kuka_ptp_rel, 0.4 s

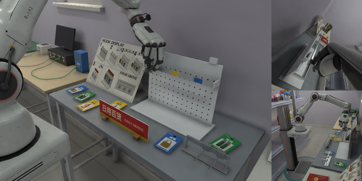R joints -5 34 79 -65 97 83, 671 -78 229, -5 1 -100, -15 -99 0, 2, tips 21 54 177, 34 76 178, 9 77 178, -14 60 80, -31 60 73. Torso joints 561. Base. Camera -104 -550 542, 73 53 -43, 59 -81 1

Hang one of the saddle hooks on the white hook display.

GRIP(12.6)
SET_thumb({thumb_x -0.3, thumb_y -5.7, thumb_z 0.2})
SET_index({index_x 0.3, index_y 8.3, index_z 0.0})
SET_middle({middle_x 0.1, middle_y 5.9, middle_z 0.0})
SET_ring({ring_x 0.3, ring_y 0.3, ring_z 2.3})
SET_little({little_x -0.5, little_y -0.9, little_z 2.0})
